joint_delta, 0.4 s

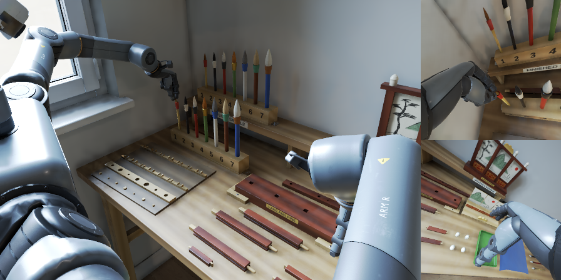R joints 40 93 -31 112 -103 63 -144, 538 -279 263, 0 0 -100, 100 0 0, 96, tips 17 -13 122, 29 106 123, 6 107 125, -18 107 121. L joints 84 96 -113 62 -66 32 -154, 593 637 201, 13 -11 -99, -72 -69 -1, 0, tips 16 -39 123, 24 -55 125, 6 -53 124, -14 -43 56. Torso joints 649. Base. Camera 113 -542 711, 41 77 -49, 87 -49 -5

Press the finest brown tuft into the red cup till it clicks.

R500500500501499500501500t500500500 L586417447472296619609501t501489496i499507498m500503499r500500500
